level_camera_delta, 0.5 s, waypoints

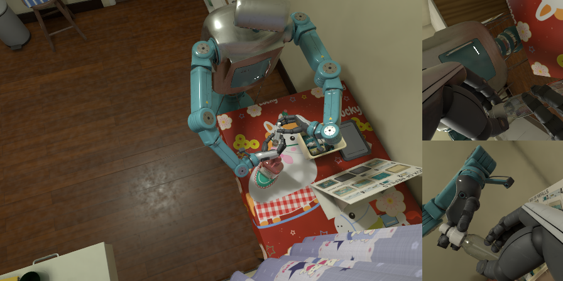R 330 1112 474, 42 -1 91, 88 -26 -41, 23, tips 14 27 124, 21 66 125, 5 65 125. L 332 1063 498, -90 44 -5, -8 -27 -96, 16, tips 15 -30 124, 22 -62 125, 5 -59 126. Base. Camera 2061, 3 93 38, 100 -3 0

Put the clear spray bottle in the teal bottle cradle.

R500500500500499500485t504528490i499481494m501493498 L501500500500497501485t506483495i498518493m500506497 B500500500
